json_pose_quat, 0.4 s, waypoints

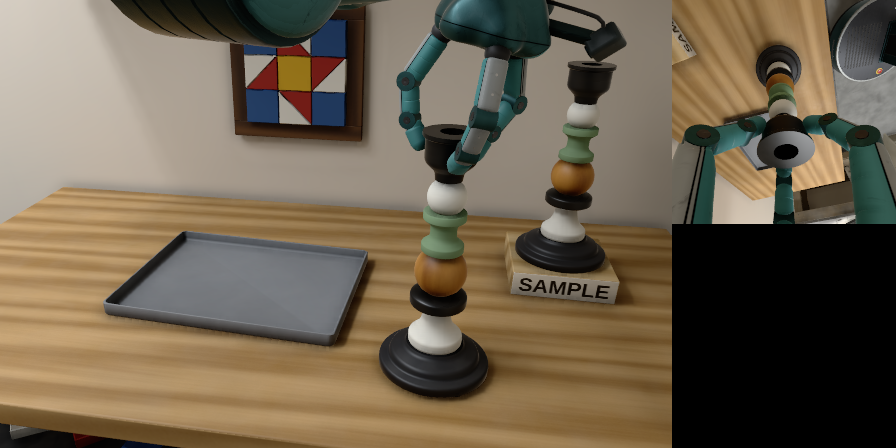R 667 -138 1094, -3 21 -98, -77 62 15, 44, tips 0 -30 152, 27 16 152, -26 15 152. Base. Camera 129 -210 1249, 87 30 -40, 33 -94 1
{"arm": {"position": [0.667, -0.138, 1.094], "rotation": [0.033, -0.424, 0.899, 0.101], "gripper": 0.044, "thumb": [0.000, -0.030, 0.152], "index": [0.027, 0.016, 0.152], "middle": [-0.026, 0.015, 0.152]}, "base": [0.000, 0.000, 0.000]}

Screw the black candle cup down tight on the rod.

{"arm": {"position": [0.665, -0.136, 1.094], "rotation": [0.074, -0.004, 0.994, 0.077], "gripper": 0.029, "thumb": [0.000, -0.021, 0.149], "index": [0.015, 0.009, 0.148], "middle": [-0.014, 0.008, 0.148]}}
